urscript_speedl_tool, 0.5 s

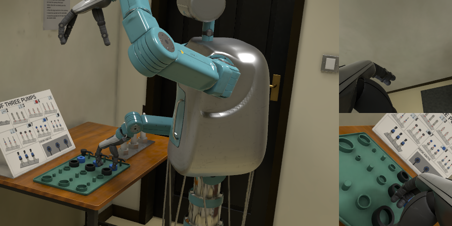R -207 717 1793, 0 100 0, -92 0 40, 48, tips 15 16 124, 21 79 126, 4 78 126. L -221 156 1294, 0 100 0, 99 0 11, 96, tips 15 12 123, 21 -106 124, 4 -106 125. Base. Camera 761, 2 26 97, 100 -7 0

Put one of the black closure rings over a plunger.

speedl(in_tool([0.000, -0.002, 0.027, 0.00, 0.00, 0.00]), a=5) # right
rq_move(129) # right
set_thumb([0.000, 0.000, 0.000]) # right
set_index([0.000, 0.000, 0.000]) # right
set_middle([0.000, 0.000, 0.000]) # right
speedl(in_tool([0.000, 0.000, 0.000, 0.00, 0.00, 0.00]), a=5) # left
rq_move(0) # left
set_thumb([0.000, 0.000, 0.000]) # left
set_index([0.000, 0.000, 0.000]) # left
set_middle([0.000, 0.000, 0.000]) # left
set_base([0.000, 0.000, 0.000])
